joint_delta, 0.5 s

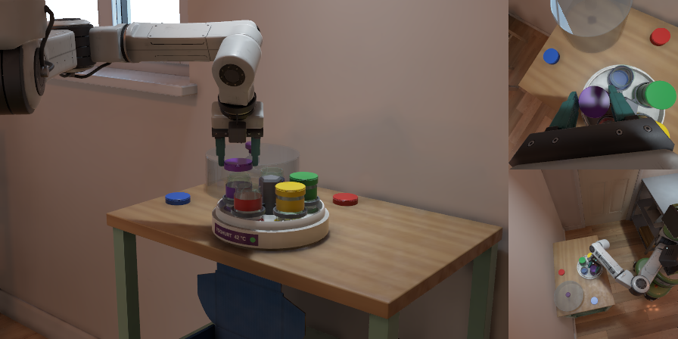R joints -43 91 88 109 -62 -98 78, 829 -17 142, 39 30 -87, 61 -79 0, 55. Torso joints 375. Camera -212 -854 469, 77 59 -25, 61 -79 0

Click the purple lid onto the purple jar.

R500496503499504503499489
